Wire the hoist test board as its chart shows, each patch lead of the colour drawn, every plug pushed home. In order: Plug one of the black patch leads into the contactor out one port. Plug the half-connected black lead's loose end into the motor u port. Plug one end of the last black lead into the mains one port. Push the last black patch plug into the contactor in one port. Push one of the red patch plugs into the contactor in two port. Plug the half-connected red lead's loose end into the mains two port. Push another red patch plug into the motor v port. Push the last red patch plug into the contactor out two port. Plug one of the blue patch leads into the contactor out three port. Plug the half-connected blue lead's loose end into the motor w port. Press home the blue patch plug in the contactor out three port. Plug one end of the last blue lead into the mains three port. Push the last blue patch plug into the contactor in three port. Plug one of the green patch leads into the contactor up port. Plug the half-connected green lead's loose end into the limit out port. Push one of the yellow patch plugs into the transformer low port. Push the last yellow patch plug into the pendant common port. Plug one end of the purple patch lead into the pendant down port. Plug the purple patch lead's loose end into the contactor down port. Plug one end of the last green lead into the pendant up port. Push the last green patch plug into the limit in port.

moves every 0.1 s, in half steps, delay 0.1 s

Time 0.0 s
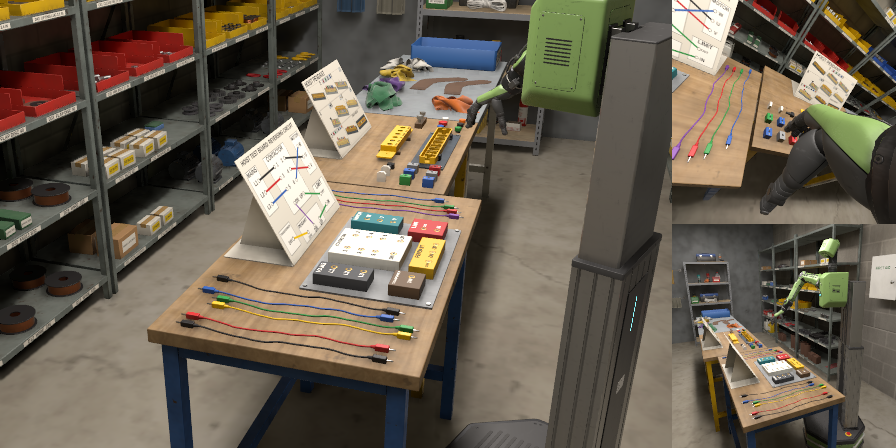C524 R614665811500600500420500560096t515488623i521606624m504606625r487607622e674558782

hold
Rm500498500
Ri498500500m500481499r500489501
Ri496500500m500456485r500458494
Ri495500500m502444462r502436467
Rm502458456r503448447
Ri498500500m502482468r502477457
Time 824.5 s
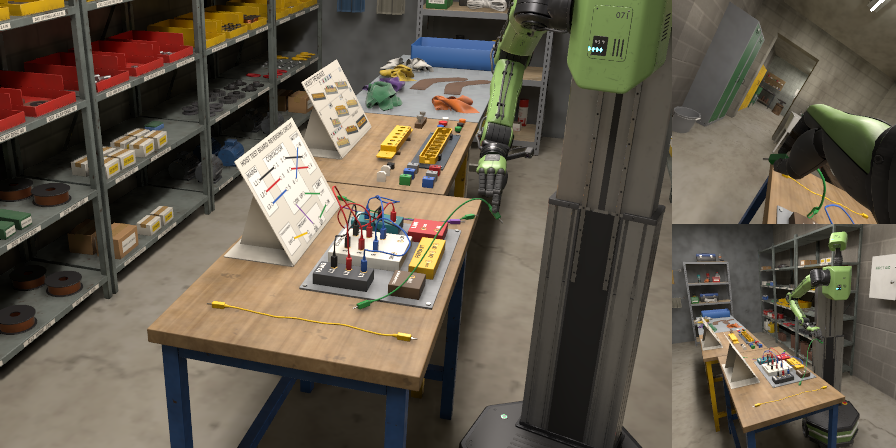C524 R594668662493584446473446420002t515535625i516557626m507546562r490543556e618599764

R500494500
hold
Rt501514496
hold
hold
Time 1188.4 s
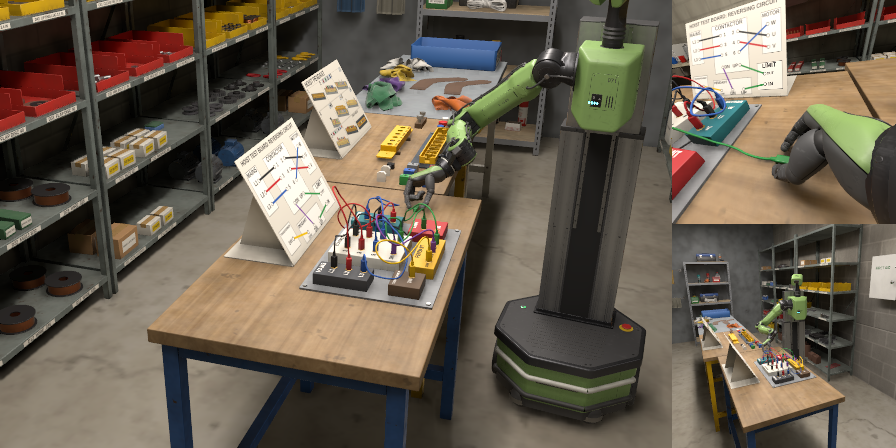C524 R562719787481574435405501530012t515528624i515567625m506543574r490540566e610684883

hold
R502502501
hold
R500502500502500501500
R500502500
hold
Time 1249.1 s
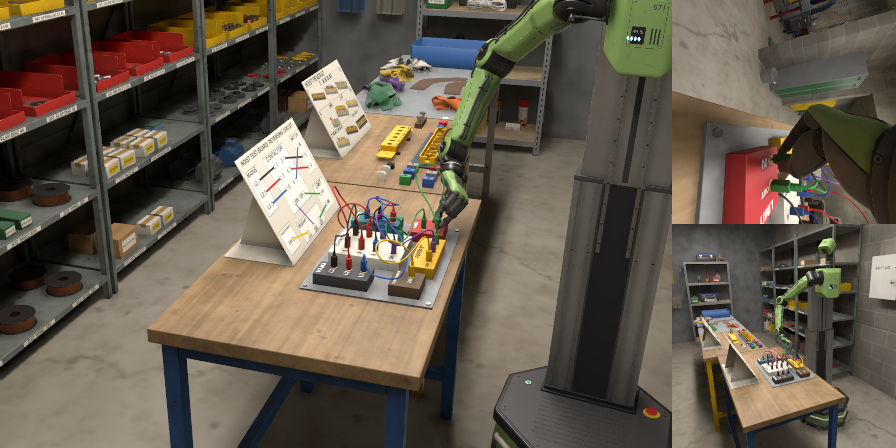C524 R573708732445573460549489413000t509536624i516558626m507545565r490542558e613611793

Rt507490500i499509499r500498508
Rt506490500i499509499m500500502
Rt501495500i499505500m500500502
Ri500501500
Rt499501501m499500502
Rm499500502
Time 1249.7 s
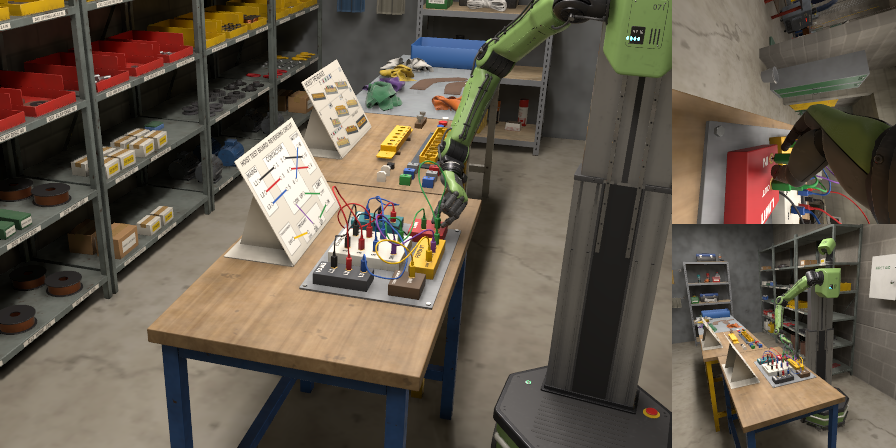C524 R573708732445573460549490413014t515526624i515567625m507544572r490540566e613611793

hold
R500498500m500500502
R500498500502498502500
hold
R502498502
R502498502502498500500
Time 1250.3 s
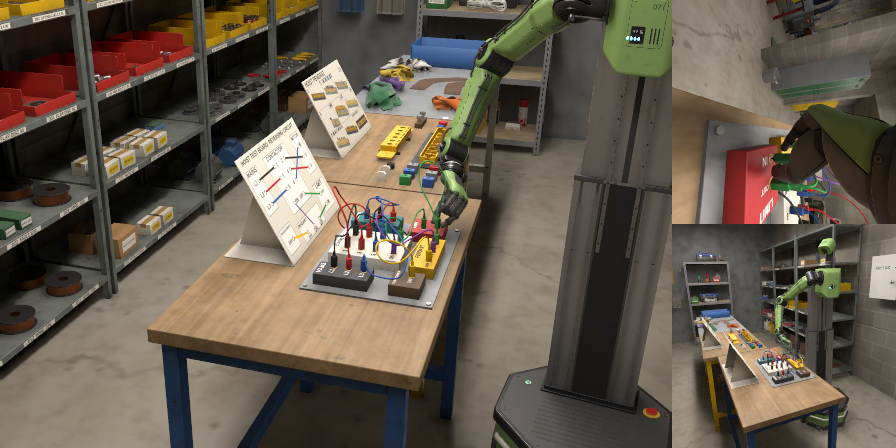C524 R573708732444573460549491414013t515527625i515567625m506544574r490540566e613610794

hold
R502498500502498502500
hold
R502498502502498502500
R502498502
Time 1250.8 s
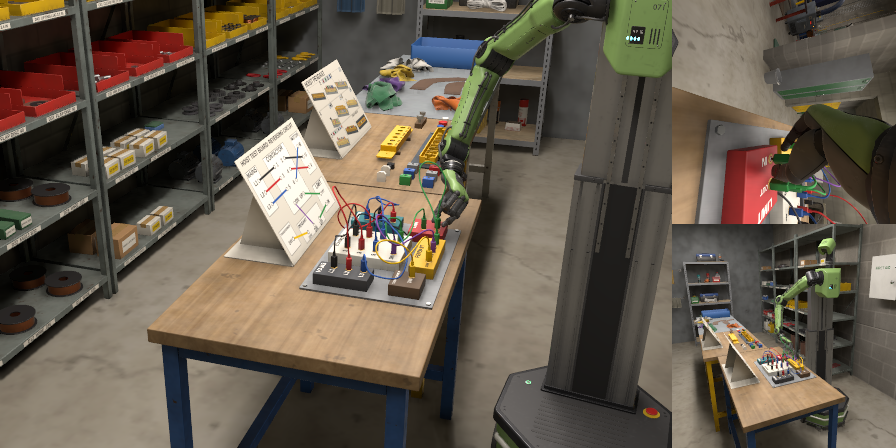C524 R573708733444573461551493414013t515527625i515567625m506544574r490540566e612609794

R502498502504498500500
R502498502504498502500
R504498502
R504498500502498502500
R504498500
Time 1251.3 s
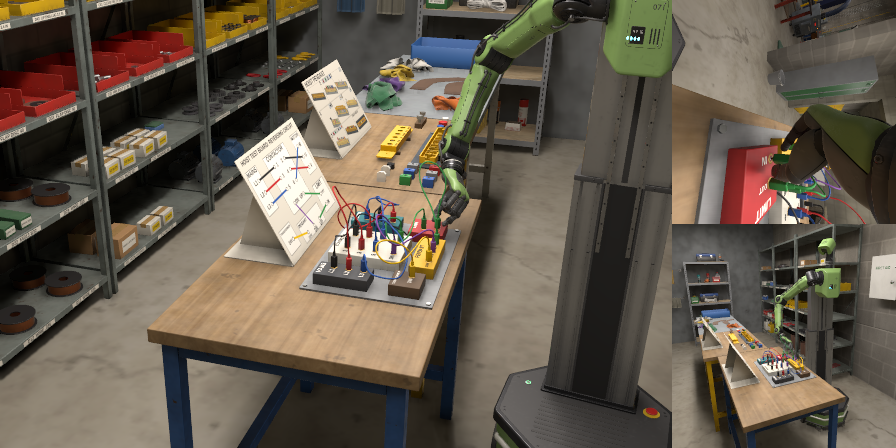C524 R574707733444573461552495415013t515527625i515567625m506544574r490540566e612608795

R502496502502498502500
R502496502502498502500
R502498500502498502500
R502498500502498500500
R502498502502498500500
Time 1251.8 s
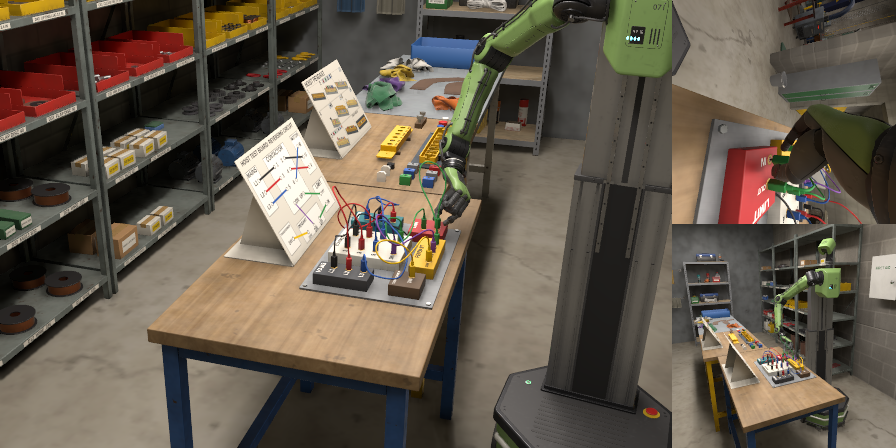C524 R574707733443573461554498416013t515527625i515567625m506544574r490540566e611607796

R502498502
R502498500502498502500
R502498500
hold
hold
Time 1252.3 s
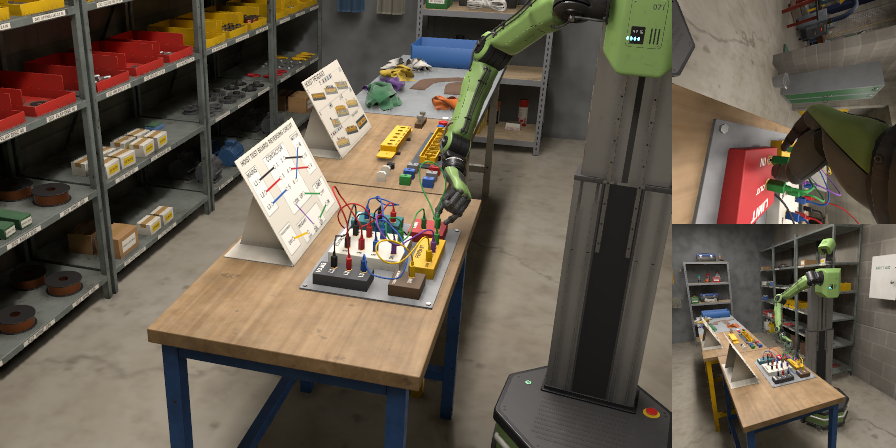C524 R575706734443573462555499417013t515527625i515567625m506544574r490540566e611606796

R502498500502500500500
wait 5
R500500500
hold
R498500500
R498500498
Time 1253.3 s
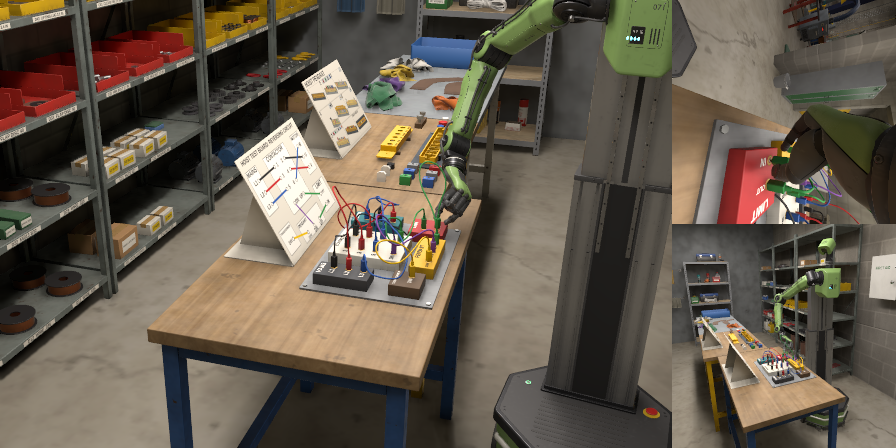C524 R575706734443573462556500417013t515527625i515567625m506544574r490540566e611606796

hold
R498500498
R498500498
R498500496
R498500496500502500500
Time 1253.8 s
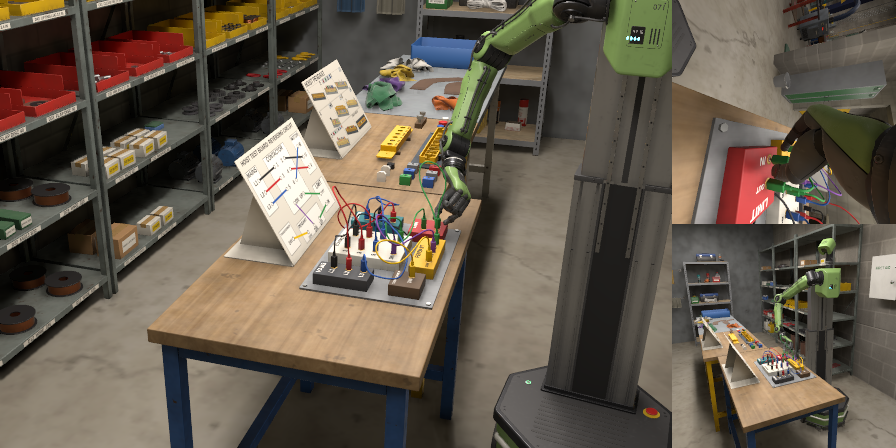C524 R574706733443573462555500417013t515527625i515567625m506544574r490540566e611606796

R498502498
R496502498
hold
R496500496
hold
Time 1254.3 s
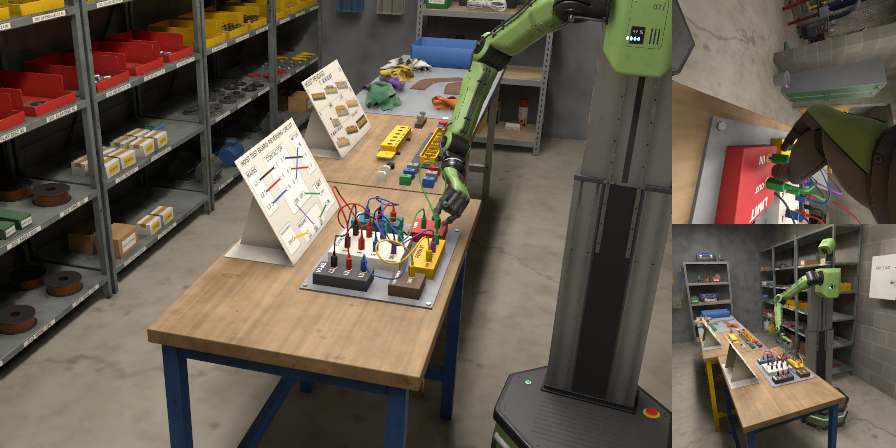C524 R574707733443573463554500416013t515527625i515567625m506544574r490540566e611606795

R498500496500502500500
R498500498
R496500498
R496500498
R498500496
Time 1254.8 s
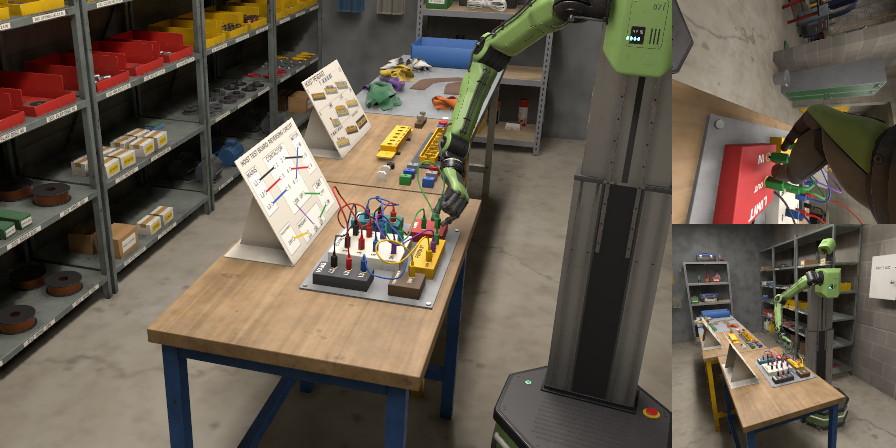C524 R573707732442573463554500416013t515527625i515567625m506544574r490540566e610607795

R498500496
hold
R498500498
hold
R498502498500500500500
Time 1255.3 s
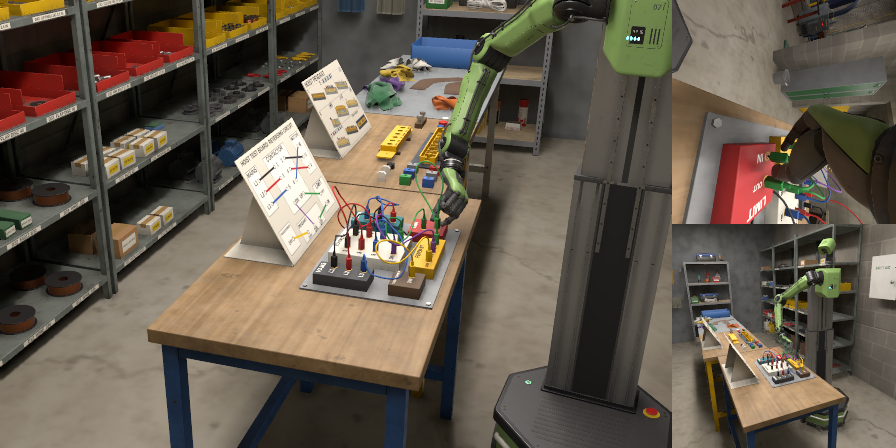C524 R572707732442573464553500415013t515527625i515567625m506544574r490540566e610607795

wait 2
R500500500500500500500
Rt500505499i500497500
Rt500506499
R500500498t500506500i500496501
Ri500496500
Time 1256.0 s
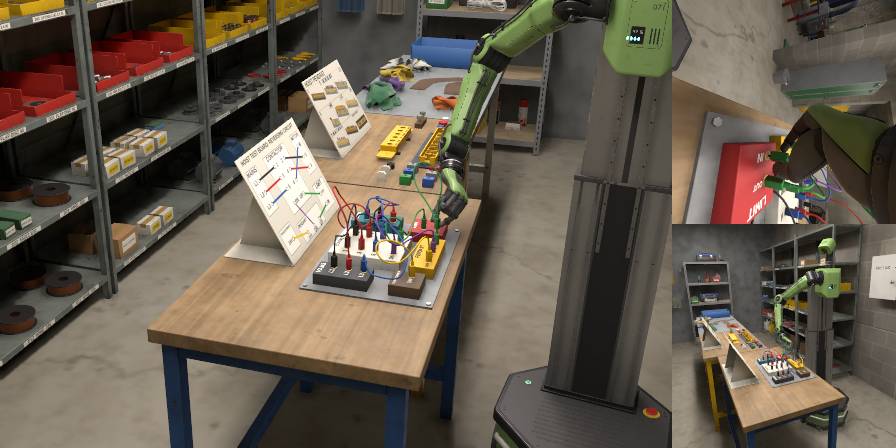C524 R572707731442573464553500415007t515532624i515564625m506544574r490540566e610607795

Rt499503500i500495500
Rt500504500i501494500
Rt500505500
Rt501504499i501495499
Rt501515495i502485495m500500498r500500498
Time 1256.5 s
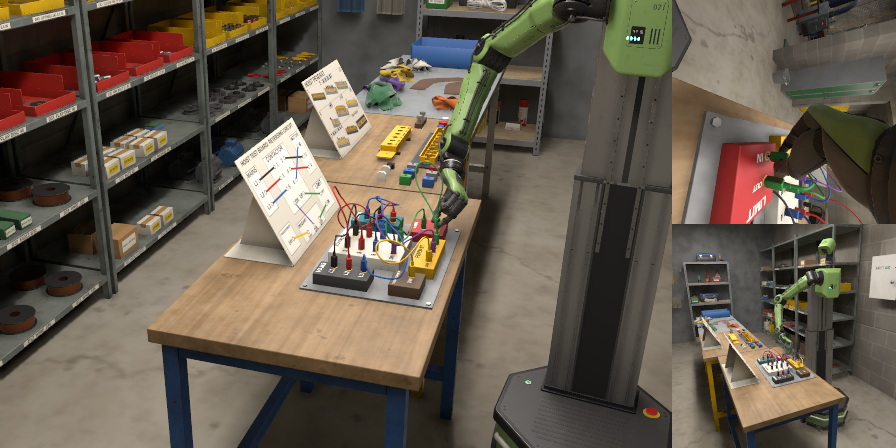C524 R572707731442573464553500415002t515535625i516560626m506544574r490540566e610607795

Rt502523491i503477491m500500497r500500497
Rt502525490i504475489m500500497
R502498502m500500497r500500497
R504498502500498500500m500500497r500500497
R504498502m500500497
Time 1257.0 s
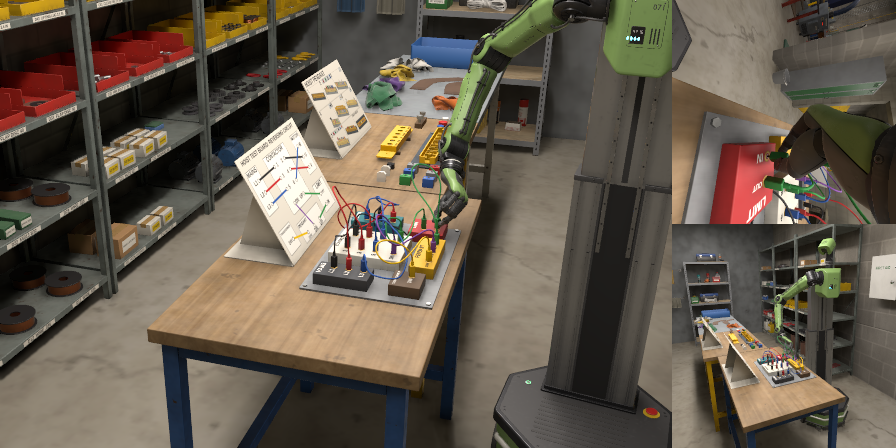C524 R572707731442573463553500416000t515537624i517559626m506544570r490540561e610607795

Rm500500497r500500497
hold
Rm500500497r500501497
hold
Rm500500497r500501498
